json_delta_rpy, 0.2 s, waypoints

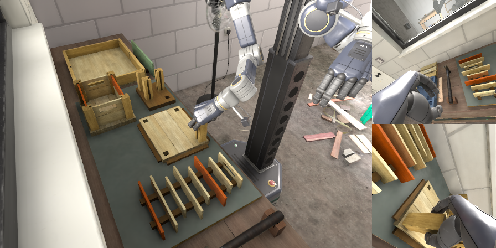R 410 88 902, -5 -49 -87, 100 -3 -4, 33, tips 14 21 124, 23 67 125, 7 70 126, -10 42 56, -22 42 51. L 265 415 1194, 11 -5 -99, -93 -35 -8, 24, tips 15 -27 124, 24 -66 125, 7 -66 125, -10 -40 66, -22 -39 60. Base. Camera 783 668 1550, -34 -65 -68, -88 48 -1

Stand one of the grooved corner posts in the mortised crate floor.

{"right": {"position": {"x": -0.9, "y": -0.3, "z": 1.8}, "rotation": {"roll": -0.1, "pitch": 0.1, "yaw": 0.4}, "grip": 0.40, "thumb": {"thumb_x": 0.0, "thumb_y": -3.5, "thumb_z": 0.0}, "index": {"index_x": 0.0, "index_y": 3.5, "index_z": 0.0}, "middle": {"middle_x": 0.0, "middle_y": 3.5, "middle_z": 0.0}, "ring": {"ring_x": -0.3, "ring_y": 0.2, "ring_z": -0.3}, "little": {"little_x": 0.7, "little_y": -0.8, "little_z": 0.5}}, "left": {"position": {"x": -0.1, "y": 0.1, "z": -0.2}, "rotation": {"roll": 0.1, "pitch": -0.1, "yaw": 0.0}, "thumb": {"thumb_x": 0.2, "thumb_y": -0.4, "thumb_z": 0.1}, "index": {"index_x": 0.0, "index_y": -0.2, "index_z": 0.0}, "middle": {"middle_x": 0.0, "middle_y": -0.2, "middle_z": 0.1}, "ring": {"ring_x": -0.9, "ring_y": 0.4, "ring_z": 0.1}, "little": {"little_x": 0.3, "little_y": 0.1, "little_z": -1.7}}, "base": {"forward": 0.1, "left": 0.5, "turn_left": 0.0}}
